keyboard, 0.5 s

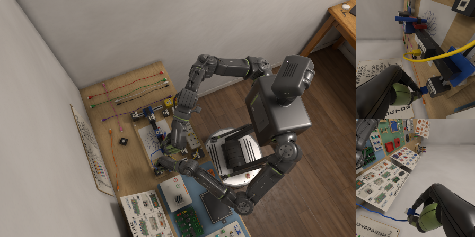R -24 937 254, -70 64 -33, 42 0 -91, 6, tips 16 31 124, 16 59 126, 7 45 64, -10 43 57, -21 41 52. L -69 1329 250, -61 68 -40, 53 -2 -85, 0, tips 15 -43 125, 17 -53 126, 6 -44 68, -10 -41 60, -21 -40 55. Base. Camera 1424, 3 92 38, 100 -3 0

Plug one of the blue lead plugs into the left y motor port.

R> x6 L> thumb 0 -2 -1 index 0 1 -1 middle 0 -1 -2 ring 0 -1 -2 little 0 -1 -1
